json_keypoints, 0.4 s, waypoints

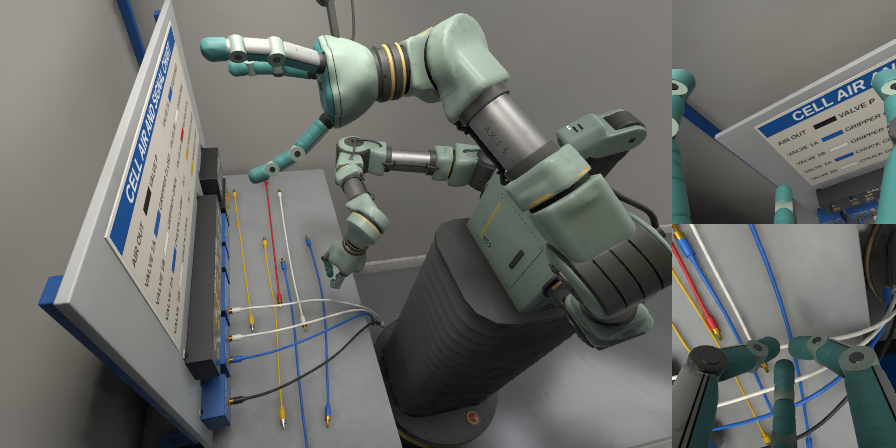R 479 -83 963, 21 -10 -97, -63 75 -21, 10, tips 0 -13 145, 11 6 145, -12 7 145. L 655 41 1536, 98 0 -17, 0 -100 0, 142, tips 0 82 147, 71 -41 147, -71 -41 147. Base. Camera 639 403 1732, -19 -65 -74, -98 20 8
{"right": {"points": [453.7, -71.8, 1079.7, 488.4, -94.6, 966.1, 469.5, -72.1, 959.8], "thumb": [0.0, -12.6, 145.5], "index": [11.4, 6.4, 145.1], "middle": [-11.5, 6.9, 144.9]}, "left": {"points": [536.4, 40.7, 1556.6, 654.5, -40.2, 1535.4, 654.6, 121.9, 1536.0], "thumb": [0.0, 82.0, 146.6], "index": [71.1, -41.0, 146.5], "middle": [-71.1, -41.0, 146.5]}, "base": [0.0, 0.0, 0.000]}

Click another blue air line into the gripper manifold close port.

{"right": {"points": [556.1, -64.8, 1059.2, 580.4, -132.5, 961.6, 570.0, -103.9, 945.3], "thumb": [0.0, -15.3, 146.4], "index": [13.6, 7.6, 146.9], "middle": [-12.9, 8.1, 146.6]}, "left": {"points": [536.6, 41.2, 1556.7, 654.8, -39.7, 1535.3, 654.7, 122.4, 1536.1]}}
